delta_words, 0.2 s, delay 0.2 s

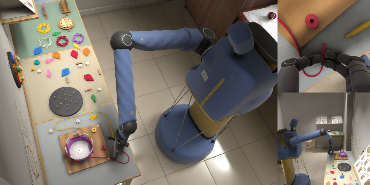R 91 1652 538, 0 100 0, 36 0 93, 3, tips 0 -14 159, 15 11 160, -15 11 160. Base. Camera 1661, 11 86 50, 99 -13 0

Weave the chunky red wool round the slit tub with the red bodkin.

R left 1 down 5 away 1 tipaway 0 close 3t500499500 B500500500
